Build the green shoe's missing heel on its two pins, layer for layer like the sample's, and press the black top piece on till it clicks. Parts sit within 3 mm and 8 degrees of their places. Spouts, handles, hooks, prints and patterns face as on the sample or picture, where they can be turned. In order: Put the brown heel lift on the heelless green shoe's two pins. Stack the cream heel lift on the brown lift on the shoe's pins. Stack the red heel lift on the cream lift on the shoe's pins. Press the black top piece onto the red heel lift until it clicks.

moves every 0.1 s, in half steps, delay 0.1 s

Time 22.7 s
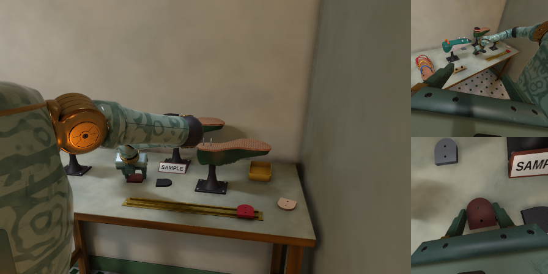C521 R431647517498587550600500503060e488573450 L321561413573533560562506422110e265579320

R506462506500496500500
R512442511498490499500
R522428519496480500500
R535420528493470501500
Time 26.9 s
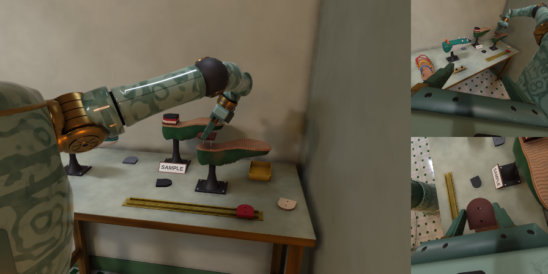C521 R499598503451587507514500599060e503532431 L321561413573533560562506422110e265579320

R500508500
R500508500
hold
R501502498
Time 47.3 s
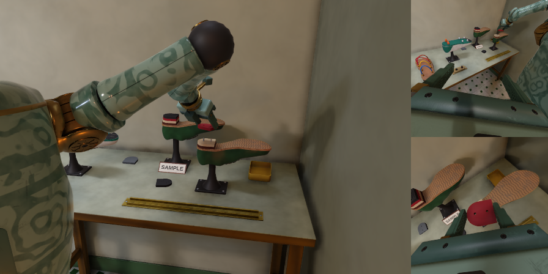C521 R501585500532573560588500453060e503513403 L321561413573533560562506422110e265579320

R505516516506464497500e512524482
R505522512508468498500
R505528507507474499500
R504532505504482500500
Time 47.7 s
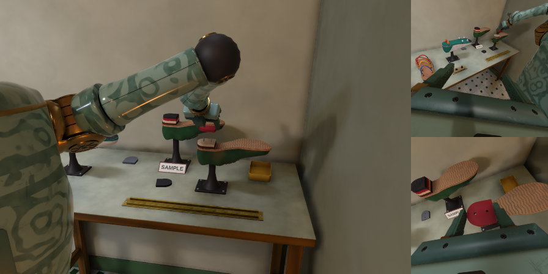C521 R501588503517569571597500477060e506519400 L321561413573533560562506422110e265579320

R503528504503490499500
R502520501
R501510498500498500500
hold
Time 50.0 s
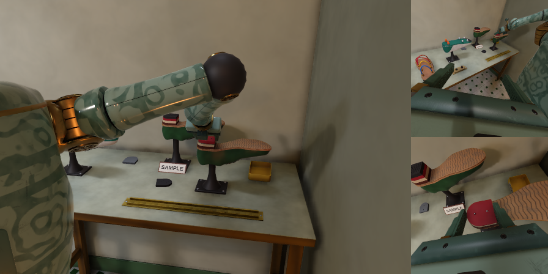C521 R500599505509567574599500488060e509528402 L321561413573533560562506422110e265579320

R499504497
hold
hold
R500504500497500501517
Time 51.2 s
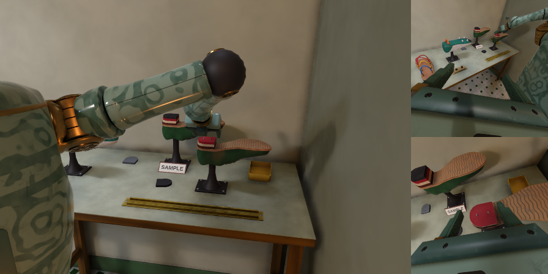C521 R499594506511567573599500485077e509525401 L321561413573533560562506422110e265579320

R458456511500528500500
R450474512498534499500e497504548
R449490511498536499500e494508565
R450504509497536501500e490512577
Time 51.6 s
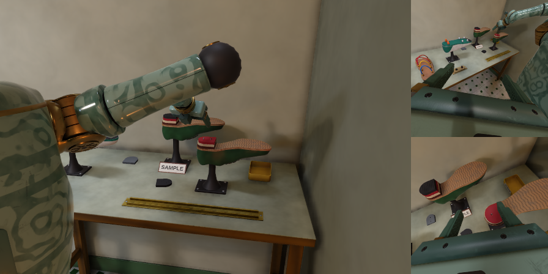C521 R490586507526568569594500465077e507522407 L321561413573533560562506422110e265579320

R451514507497538501500e488522585
R454524505498538499500e484532589
R457532504498536499500e480542587
R460540503499536502500e478554583
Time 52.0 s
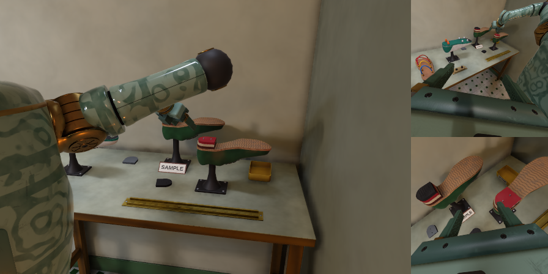C521 R479590509543569558580500440077e504526424 L321561413573533560562506422110e265579320

R462546500499536502500e475566580
R464550499497536501500
R467554498497536501500
R470556497499536502500
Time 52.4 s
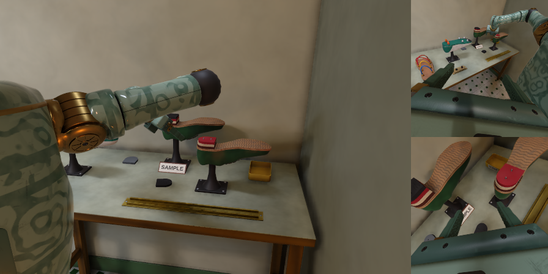C521 R470602508557571541558500419077e497545445 L321561413573533560562506422110e265579320

R472556496499536502500
R475560496499536502500
R476562494500536500500
R478566495500536500500
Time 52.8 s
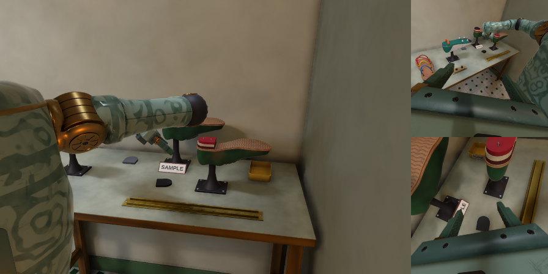C521 R465615507565573523534500406077e488562453 L321561413573533560562506422110e265579320

R478572495501536503500
R482572495501532503500
R487568495502526501500
R492556498500516500500
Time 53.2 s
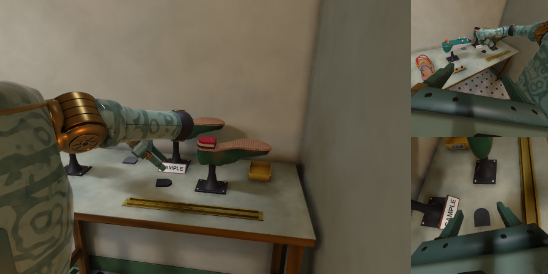C521 R461629506568573508513500401077e481571457 L321561413573533560562506422110e265579320

R496538498500508500500
R498520499
R501510498
hold
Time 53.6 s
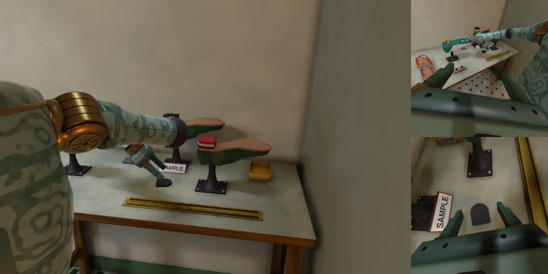C521 R460637506568573504507500400077e477577458 L321561413573533560562506422110e265579320

R500500500
hold
R500498500
hold
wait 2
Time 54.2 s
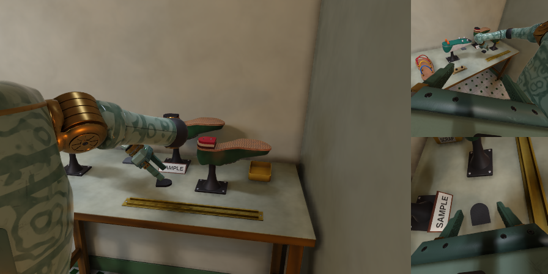C521 R460637506568573505507500400077e477577458 L321561413573533560562506422110e265579320

R507510504
R513524509
R510532507500502500500
R505534503
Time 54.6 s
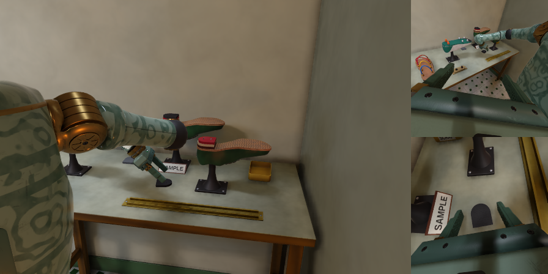C521 R462640507568573504507500400077e476578458 L321561413573533560562506422110e265579320

R502528501
R500518500
R499510497
R501504498
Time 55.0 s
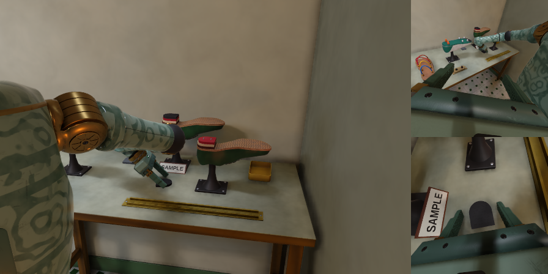C521 R462646507568573504506500400077e475582457 L321561413573533560562506422110e265579320

hold
hold
hold
R500498500500500500460
R500498500500500500460
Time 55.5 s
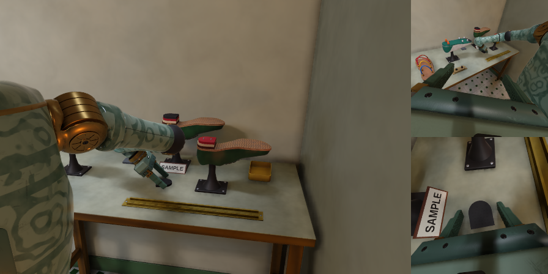C521 R462646507568573504506500400077e475582457 L321561413573533560562506422110e265579320

R500500500500500500460
R501500498500500500490
R501492498500500500490
R498478499502498501490
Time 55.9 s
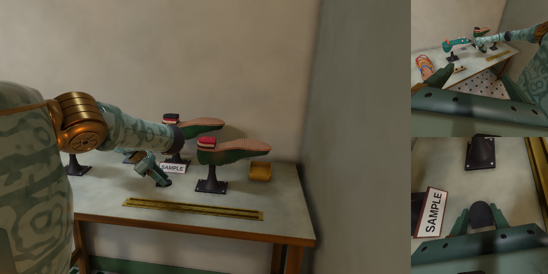C521 R462646507568573504506499400048e474582457 L321561413573533560562506422110e265579320

R496460498502492501500
R493444496499486502500
R493436496499478502500
R491436495499470502500
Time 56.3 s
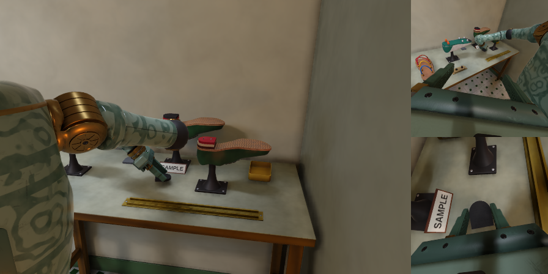C521 R461638507567574508512500401048e478577457 L321561413573533560562506422110e265579320

R491442495497464501500
R493448496497462501500
R496456498500462500500
R500460500500462500500
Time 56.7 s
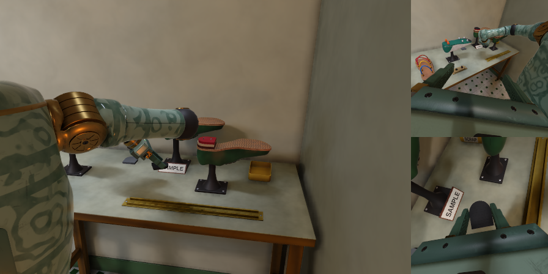C521 R459625506562575524537500407048e485568455 L321561413573533560562506422110e265579320

R504460502500462500500
R505462503500462500500
R508462502500462500500
R510464503500464500500
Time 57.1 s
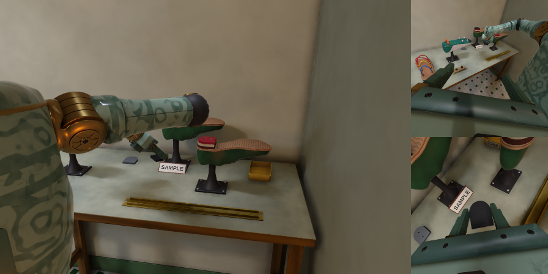C521 R460616507551574543565500424048e494552449 L321561413573533560562506422110e265579320

R514464503500462500500
R516464504500462500500
R516464504502462501500
R516466504502462501500
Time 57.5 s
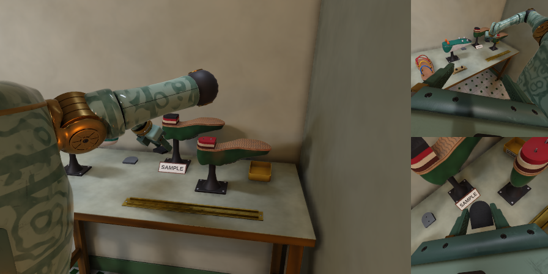C521 R463608508537574556584500445048e498534440 L321561413573533560562506422110e265579320

R519466503502462501500
R520468502502462501500
R521470502502462501500
R521472502502464501500
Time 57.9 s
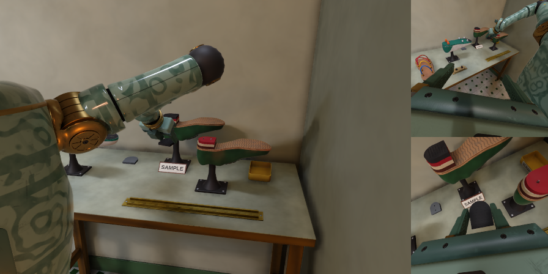C521 R466602509522573565595500468048e500524431 L321561413573533560562506422110e265579320

R523472503502462501500
R523472503502462501500e499466452
R522474501502462501500
R522476501502462501500
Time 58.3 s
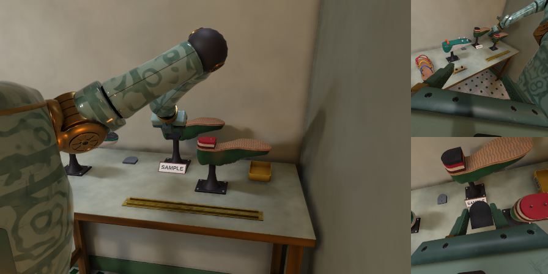C521 R471596510500572569600500499048e500513418 L321561413573533560562506422110e265579320

R518480501501470498500
R509488500500484500500
hold
hold
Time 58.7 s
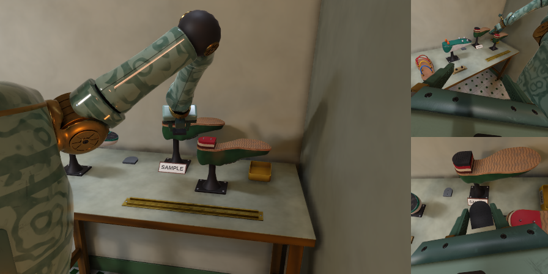C521 R475593509489572568599500517048e496507417 L321561413573533560562506422110e265579320

hold
R509490500503484499500
R520482502503468499500
R527478501503462499500
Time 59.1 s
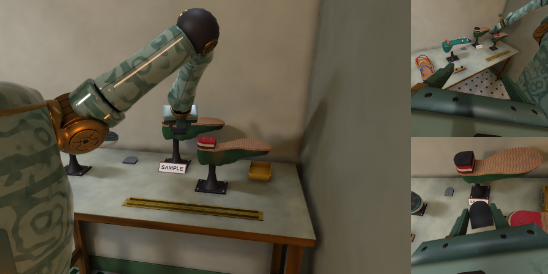C521 R475593510485572568598500521048e495505418 L321561413573533560562506422110e265579320

R528480499501462498500
R527484496500460500500
R528488495500460500500
R529490493500460500500
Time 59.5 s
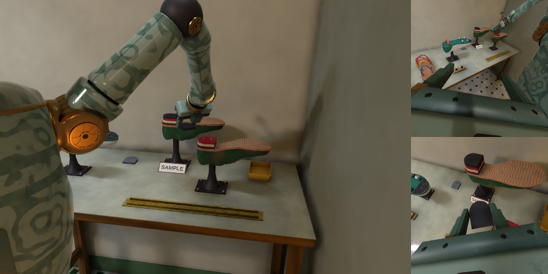C521 R482589509464572560586500551048e487500425 L321561413573533560562506422110e265579320

R528490490500462500500
R528494490500462500500e514528521
R528496490500462500500
R531498489500462500500
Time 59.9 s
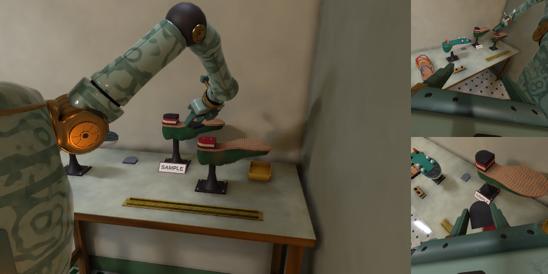C521 R488587507451572549570500571048e489504428 L321561413573533560562506422110e265579320

R531498489500462500500
R532502488498462499500
R530504487499462497500
R530508487499460497500
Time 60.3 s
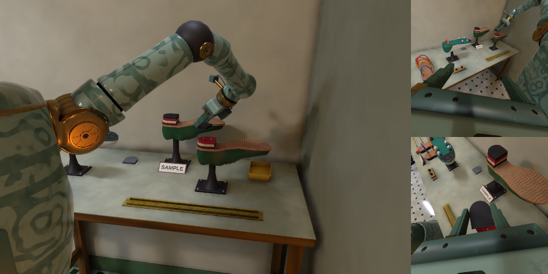C521 R495588505439572533548500588048e494513432 L321561413573533560562506422110e265579320

R530512487501462498500
R526518489500468500500
R521520491498474499500
R515522494499482497500
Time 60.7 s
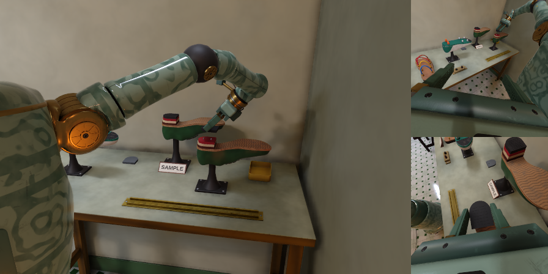C521 R502590502433573515522500597048e496527439 L321561413573533560562506422110e265579320

R507520495501490498500
R504512497
R501504498
R501502498
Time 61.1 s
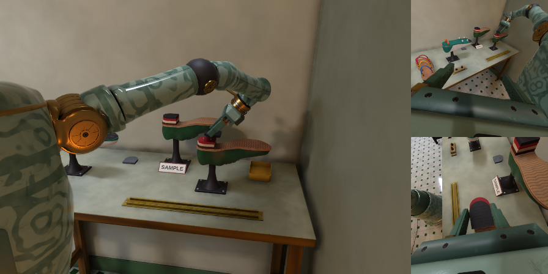C521 R504594501432573509514500599048e497534442 L321561413573533560562506422110e265579320

hold
hold
hold
hold
R491500500
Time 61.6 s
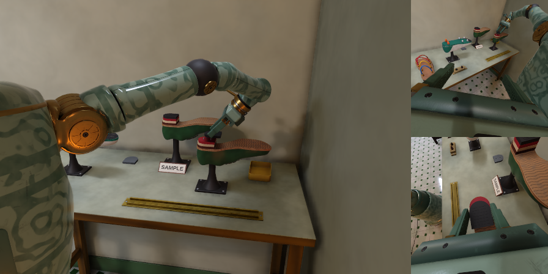C521 R504595501432573509514500599048e497534442 L321561413573533560562506422110e265579320

R481502501
R478502502
R483502502
R488506501
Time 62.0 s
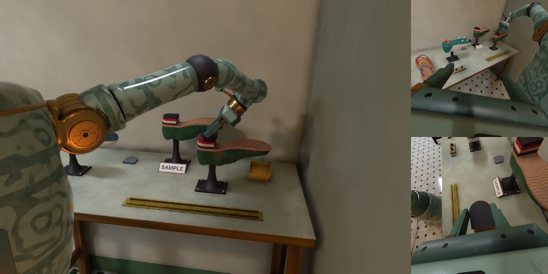C521 R500595502432573509514500599049e496531441 L321561413573533560562506422110e265579320

R493506501
R496506500
R498506499
R501506498
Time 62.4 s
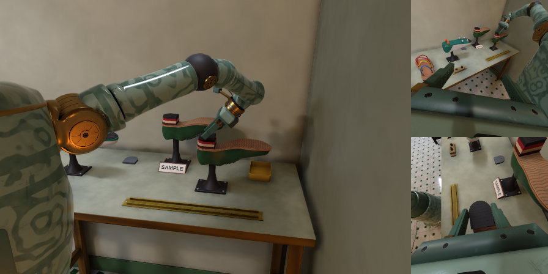C521 R499597502432573509514500599050e496530441 L321561413573533560562506422110e265579320

R501508498
R500510500
R499510497
R499510497
